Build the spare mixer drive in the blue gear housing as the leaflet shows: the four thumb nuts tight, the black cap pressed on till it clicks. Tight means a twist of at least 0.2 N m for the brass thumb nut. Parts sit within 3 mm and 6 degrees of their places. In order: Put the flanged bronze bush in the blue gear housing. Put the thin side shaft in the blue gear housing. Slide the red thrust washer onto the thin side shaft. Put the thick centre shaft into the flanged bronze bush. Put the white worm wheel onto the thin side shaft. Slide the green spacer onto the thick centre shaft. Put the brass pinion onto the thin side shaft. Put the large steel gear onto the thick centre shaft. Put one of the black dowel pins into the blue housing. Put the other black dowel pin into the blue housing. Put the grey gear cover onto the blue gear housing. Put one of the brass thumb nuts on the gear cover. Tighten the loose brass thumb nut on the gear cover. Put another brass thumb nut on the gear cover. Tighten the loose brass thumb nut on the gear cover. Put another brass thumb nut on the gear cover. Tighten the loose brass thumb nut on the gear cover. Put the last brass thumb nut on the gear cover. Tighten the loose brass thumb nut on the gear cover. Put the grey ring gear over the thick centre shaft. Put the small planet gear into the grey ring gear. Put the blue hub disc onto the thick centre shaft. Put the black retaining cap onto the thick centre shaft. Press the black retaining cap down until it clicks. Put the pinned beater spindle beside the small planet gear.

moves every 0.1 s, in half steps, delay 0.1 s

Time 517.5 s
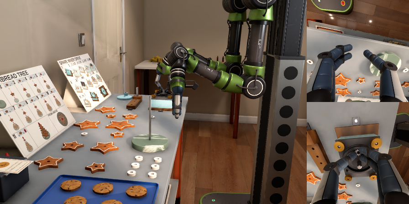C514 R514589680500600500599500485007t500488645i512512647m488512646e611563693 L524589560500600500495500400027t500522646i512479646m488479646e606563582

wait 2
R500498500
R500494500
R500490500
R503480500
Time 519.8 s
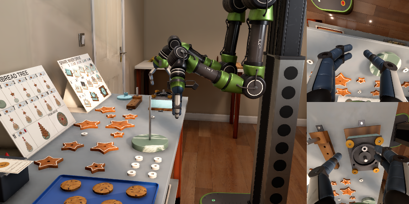C514 R508580683500600500599500484087t500447646i512551648m488552647e602563691 L524589560500600500495500400027t500522646i512479646m488479646e606563582

R442494537501504502500i500504499
R442496537501504502500
R441498539501506502500
R441498539498506501500
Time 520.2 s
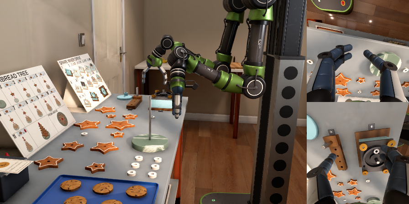C514 R500579688500600500598500482107t500437646i512561647m488561647e593562691 L524589560500600500495500400027t500522646i512479646m488479646e606563582

R441500539498506501500
R441502536500506500500
R439502537501506502500
R441504536501506502500
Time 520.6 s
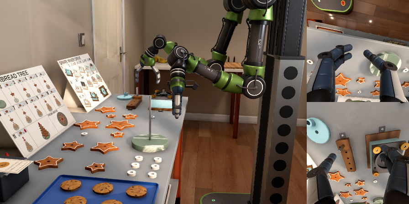C514 R489579695500600499598499478108t500437646i512562647m488562647e584560692 L524589560500600500495500400027t500522646i512479646m488479646e606563582

R442504537
R442506537500506500500
R442506537
R441508539501506502500
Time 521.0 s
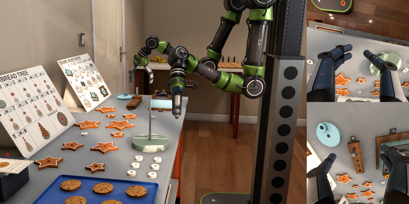C514 R479580700501600500597499476108t500437646i512562647m488562647e576557694 L524589560500600500495500400027t500522646i512479646m488479646e606563582

R442510537500506503500
R442512537
R442514537501504502500
R442516537501504502500
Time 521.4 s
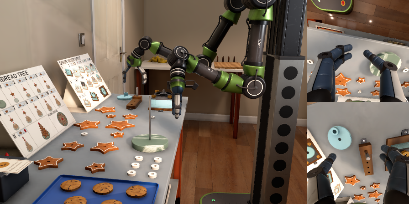C514 R469582707500600500596499472108t500437646i512562647m488562647e568553696 L524589560500600500495500400027t500522646i512479646m488479646e606563582

R445520535501504502500
R447524533500504500500
R454530530498504501500
R462534523
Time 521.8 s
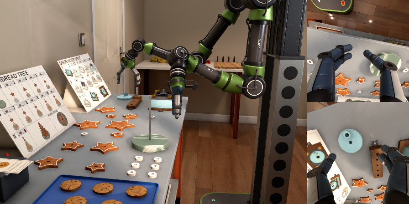C514 R459586712501600500596499470108t500437646i512562647m488562647e560549698 L524589560500600500495500400027t500522646i512479646m488479646e606563582

R476536515
R488532508501502502500
R497524503
R500518500
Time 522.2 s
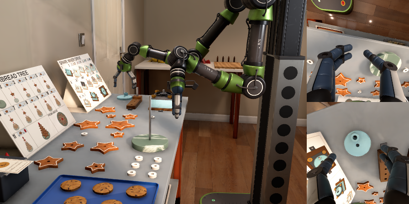C514 R454592715500600499595499469108t500437646i512562647m488562647e556546699 L524589560500600500495500400027t500522646i512479646m488479646e606563582

hold
R503506500
hold
hold
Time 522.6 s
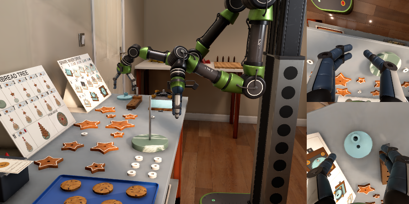C514 R454594715500600500595500469108t500437646i512562647m488562647e556546699 L524589560500600500495500400027t500522646i512479646m488479646e606563582

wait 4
R502496499
hold
hold
hold
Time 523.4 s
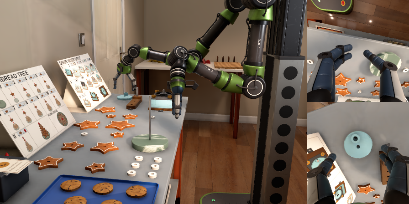C514 R454594715500600500595500469108t500437646i512562647m488562647e557546699 L524589560500600500495500400027t500522646i512479646m488479646e606563582

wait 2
R503508500
R503518500500502500500
R503536500
R502548499
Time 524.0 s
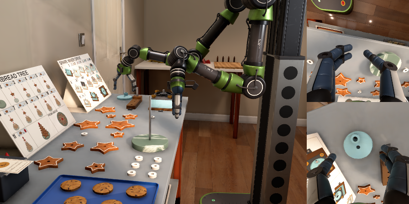C514 R454596715500600500595500468108t500437646i512562647m488562647e557546699 L524589560500600500495500400027t500522646i512479646m488479646e606563582

R502554499500502500500
R502552499
R502542499
R503530500
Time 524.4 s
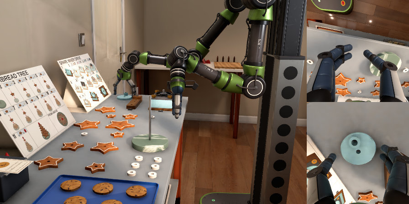C514 R454604715501600500594499467108t500437646i512562647m488562647e557546699 L524589560500600500495500400027t500522646i512479646m488479646e606563582

R503516500
R503508500
hold
hold
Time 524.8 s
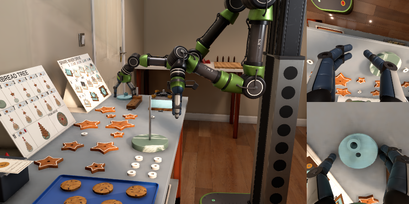C514 R454608715500600500594500467108t500437646i512562647m488562647e556546699 L524589560500600500495500400027t500522646i512479646m488479646e606563582

R502500499
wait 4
Rt500504500i500495500m500496500
hold
R503498500t500504500i500495500m500496500
Rt500504500i500495500m500495500
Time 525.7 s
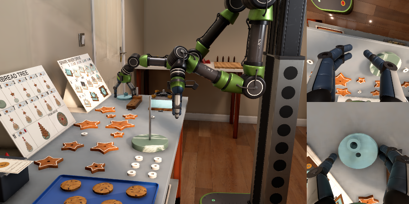C514 R454608715500600500594500467104t500439646i512560647m488561647e556546699 L524589560500600500495500400027t500522646i512479646m488479646e606563582

Rt500504500i500495500m500495500
Rt500504500i500495500m500495500
Rt500504500i500494500m500495500
Rt500505500i500499500m500495500
Rt500499500m500494500
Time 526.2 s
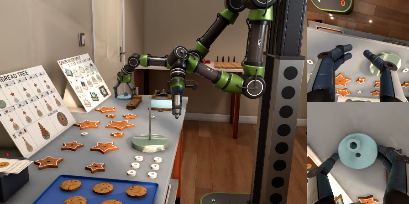C514 R454608715500600500594500467091t500445645i512554646m488554646e557546699 L524589560500600500495500400027t500522646i512479646m488479646e606563582

Rt500501500i500498500m500499500
Rt500505501i500494501m500496501
Rt500511501i500491501m500493501
Rt500513500i500489501m500490501
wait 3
R503494500
R503488500
R502482499
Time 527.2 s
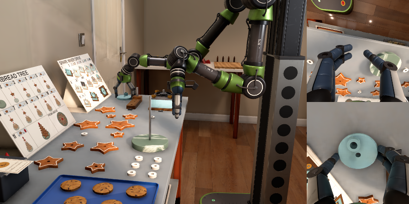C514 R454608715501600500594499467089t500447645i512553647m488553647e556546699 L524589560500600500495500400027t500522646i512479646m488479646e606563582

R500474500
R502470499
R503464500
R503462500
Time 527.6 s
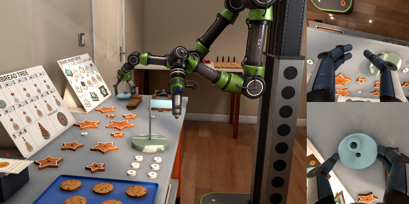C514 R454604715500600500594500467089t500447645i512553647m488553647e557546699 L524589560500600500495500400027t500522646i512479646m488479646e606563582

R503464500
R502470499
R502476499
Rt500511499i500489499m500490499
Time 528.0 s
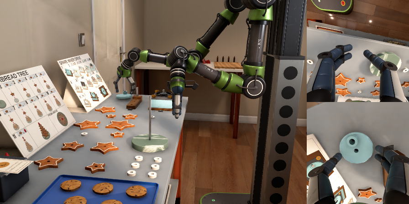C514 R454599715500600500594500467074t500455646i512546647m488546647e557546699 L524589560500600500495500400027t500522646i512479646m488479646e606563582

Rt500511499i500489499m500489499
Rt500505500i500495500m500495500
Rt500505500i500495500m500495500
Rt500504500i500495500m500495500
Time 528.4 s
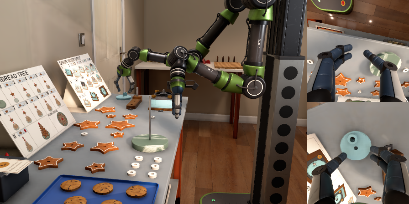C514 R454598715500600500594500467055t500464645i512537647m488537647e557546699 L524589560500600500495500400027t500522646i512479646m488479646e606563582

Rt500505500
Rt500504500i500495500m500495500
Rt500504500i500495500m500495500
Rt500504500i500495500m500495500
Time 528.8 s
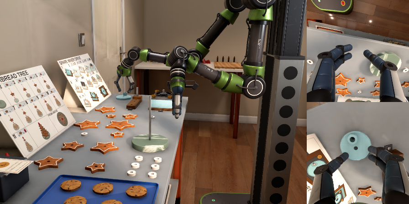C514 R454598715500600500594500467045t500469645i512531646m488532646e557546699 L524589560500600500495500400027t500522646i512479646m488479646e606563582

Rt500504500i500495500m500495500
Rt500504500i500495500m500495500
Rt500491500i500508500m500507500
R503496500t500481500i500518500m500517500
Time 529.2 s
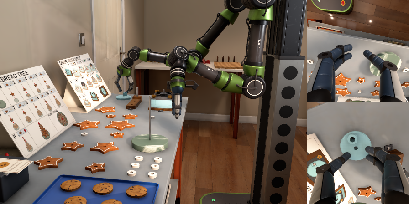C514 R454598715500600500594500467035t500474645i512526646m488527646e557546699 L524589560500600500495500400027t500522646i512479646m488479646e606563582

R503492500t500474500i500525500m500525500
R503488500t500473500i500527500m500527500
R502484499t500480500i500521500m500521500
R502482499
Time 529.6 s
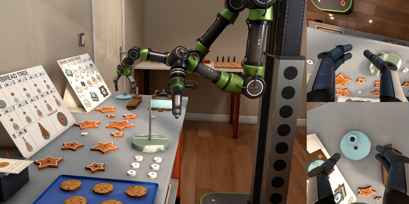C514 R454597715500600500594500467093t500444646i512554647m488554647e557546699 L524589560500600500495500400027t500522646i512479646m488479646e606563582

R500478500
R501476502
R503476500
R503478500
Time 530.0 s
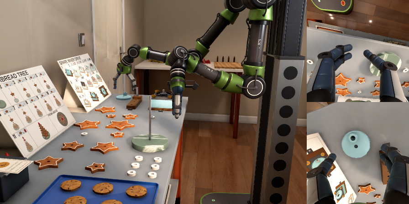C514 R454594715500600500594500467108t500437646i512562647m488562647e556546699 L524589560500600500495500400027t500522646i512479646m488479646e606563582

hold
R503496500
R503506500
R503512500
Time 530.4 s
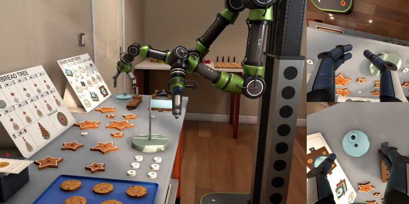C514 R454592715500600500594500467108t500437645i512562647m488562647e556546699 L524589560500600500495500400027t500522646i512479646m488479646e606563582

R501512502
R500508500
R500504500
hold
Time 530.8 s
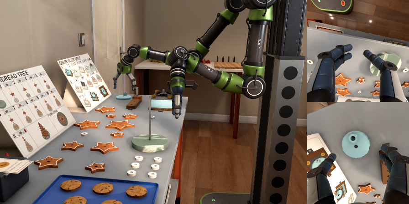C514 R454594715500600500594500467108t500437645i512562647m488562647e556546699 L524589560500600500495500400027t500522646i512479646m488479646e606563582

hold
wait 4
R498506501500504500500
R495516504500506500500
R494532505500506500500
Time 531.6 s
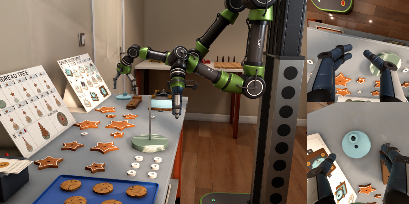C514 R454595715500600500594500466108t500437645i512562647m488562647e556546699 L524589560500600500495500400027t500522646i512479646m488479646e606563582

R495548504501504502500
R498556504
R501554502
R503542500
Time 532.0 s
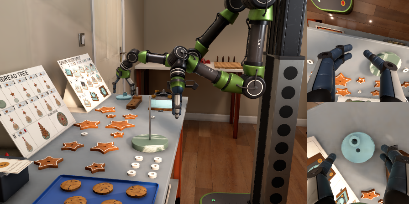C514 R453602716500600500593500464108t500437645i512562647m488562647e555545699 L524589560500600500495500400027t500522646i512479646m488479646e606563582

R502530499
R502520499
hold
hold
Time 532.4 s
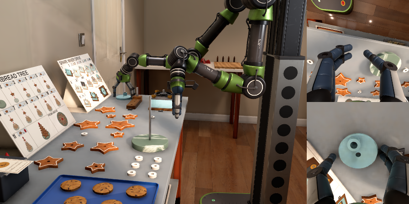C514 R453608716500600500593500464108t500437645i512562647m488562647e555545699 L524589560500600500495500400027t500522646i512479646m488479646e606563582

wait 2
Rt500505500i500496500m500496500
hold
R503500500t500505500i500496500m500496500
Rt500505500i500495500m500495500
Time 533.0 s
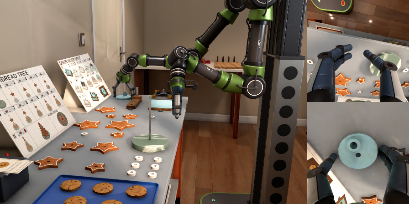C514 R453608716500600500593500464103t500440645i512560647m488561647e555545699 L524589560500600500495500400027t500522646i512479646m488479646e606563582

Rt500505500m500495500
Rt500505500i500495500m500495500
Rt500501500i500495500m500495500
Rt500499500i500495500m500494500
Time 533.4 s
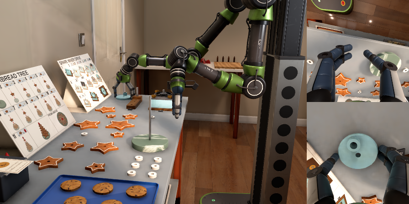C514 R453608716500600500593500464094t500445645i512557646m488557646e555545699 L524589560500600500495500400027t500522646i512479646m488479646e606563582

Ri500494500m500494500
Ri500499500m500494500
Rt500503501i500497501m500497501
Rt500509501i500495501m500495501
Rt500513500i500491501m500492501
Rt500513500i500490501m500490501
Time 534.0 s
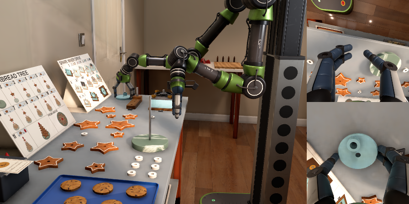C514 R453608716500600500593500464090t500446646i512554646m488554646e555545699 L524589560500600500495500400027t500522646i512479646m488479646e606563582

Ri500489501m500489501
R503498500i500488501
R503496500
R503490500
R500484500
R500476500
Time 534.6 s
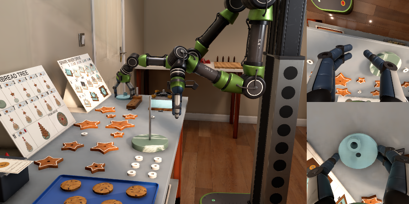C514 R453607716500600500593500464089t500447646i512554647m488553647e555545699 L524589560500600500495500400027t500522646i512479646m488479646e606563582

R502468499
R503464500
R503462500
R502464499
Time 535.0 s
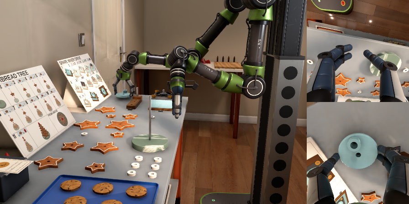C514 R453603716500600500593500464089t500447646i512554647m488553647e555545699 L524589560500600500495500400027t500522646i512479646m488479646e606563582

R502468499
R502476499
R502482499
hold
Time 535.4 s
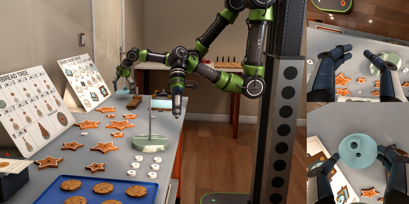C514 R453599716500600500593500464089t500447646i512554647m488553647e555545699 L524589560500600500495500400027t500522646i512479646m488479646e606563582

hold
hold
hold
R503484500
R503470500
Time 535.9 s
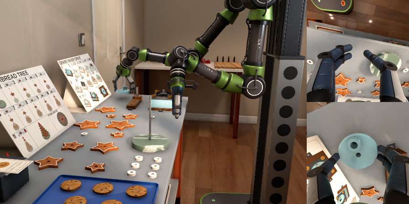C514 R453598716500600500593500464089t500447646i512554647m488553647e555545699 L524589560500600500495500400027t500522646i512479646m488479646e606563582

R507448496
R518430490
R540422470
R568424451
